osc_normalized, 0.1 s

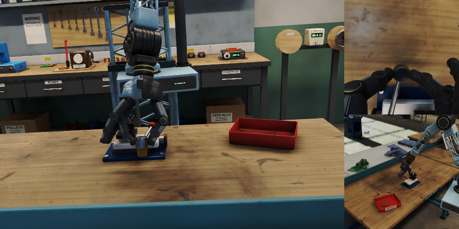R 695 -44 88, 41 -13 -90, -18 -98 6, 28, tips 0 -27 175, 30 97 175, 0 24 177, -30 103 173. Base. Camera 1552 -54 410, -95 11 -29, 13 99 -6

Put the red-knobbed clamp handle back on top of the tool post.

[-0.010, -0.007, 0.012, 0.000, 0.000, 0.000, 0.82, 0.000, 0.000, 0.000, 0.000, 0.000, 0.000, 0.000, 0.000, 0.000, 0.000, 0.000, 0.000, 0.000, 0.000, 0.000]
